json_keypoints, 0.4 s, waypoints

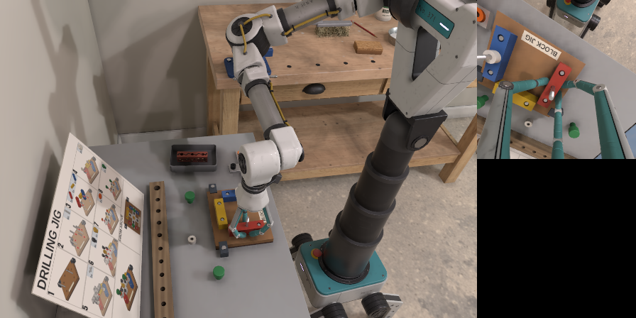R 435 60 33, 0 -5 -100, 8 100 -5, 23, tips 0 -25 200, 10 10 198, -10 10 198. Camera 660 639 944, -21 -67 -72, -97 25 5
{"arm": {"points": [434.5, 65.4, 152.8, 432.9, 38.4, 34.0, 436.3, 81.0, 31.9], "thumb": [0.0, -24.6, 199.5], "index": [10.2, 10.3, 197.7], "middle": [-9.7, 10.5, 197.7]}}

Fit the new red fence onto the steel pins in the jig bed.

{"arm": {"points": [434.3, 66.3, 164.5, 432.1, 32.2, 46.0, 436.6, 88.8, 43.3], "thumb": [0.0, -31.5, 199.4], "index": [20.9, 15.2, 198.6], "middle": [-20.5, 14.4, 198.6]}}
